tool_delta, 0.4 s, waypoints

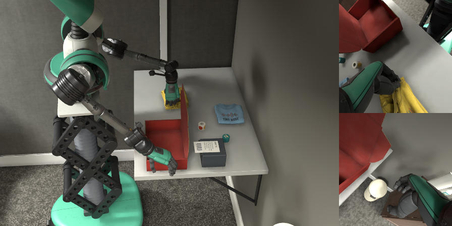R -29 1222 1213, 0 100 0, 100 0 9, 50, tips 15 14 125, 21 79 125, 4 79 125, -13 80 121, -28 82 109. L -7 1332 1833, -5 89 46, -8 -46 88, 0, tips 16 -43 124, 22 -53 126, 4 -45 124, -13 -47 122, -27 -49 110. Base. Camera 1381, 0 61 79, 100 0 0

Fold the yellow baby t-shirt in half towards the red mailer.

R500500500500500500501t500500500m500500500l500500500 L499491507496500500500t505463478i496527486m501508494r500500500l500500500 B500500500
